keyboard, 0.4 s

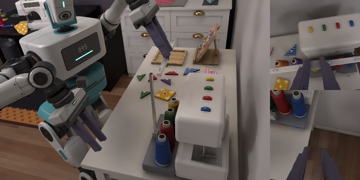R -167 523 503, 41 91 -11, -26 0 -96, 30. L 67 340 707, 43 89 -14, -32 0 -95, 24. Base. Camera 703, -6 56 82, 99 11 0

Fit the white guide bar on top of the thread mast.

L> a68 f3 s45 x24
